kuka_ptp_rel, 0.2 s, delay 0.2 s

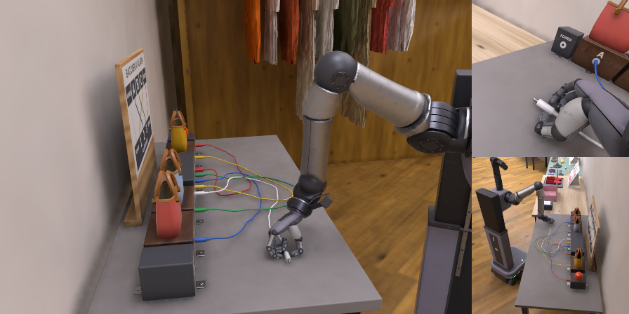R joints 141 41 -56 127 -50 56 55, 289 -440 -2, 40 28 -87, 58 -82 0, 10, tips 15 23 90, 15 55 91, 5 36 62, -8 34 55. Torso joints 766. Base. Camera 1062 -195 562, -85 -40 -35, -42 91 -4

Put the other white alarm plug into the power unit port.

GRIP(3.0)
SET_thumb({thumb_x -0.1, thumb_y 1.2, thumb_z -0.1})
SET_index({index_x 0.5, index_y -1.5, index_z 0.0})
